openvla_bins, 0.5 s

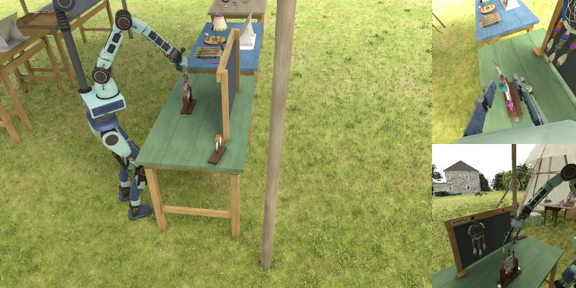R -216 -518 2356, 16 13 98, 98 8 -18, 46. Base. Camera 1360, -5 -78 -62

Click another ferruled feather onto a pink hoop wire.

154 203 72 121 147 150 85 128 128 128
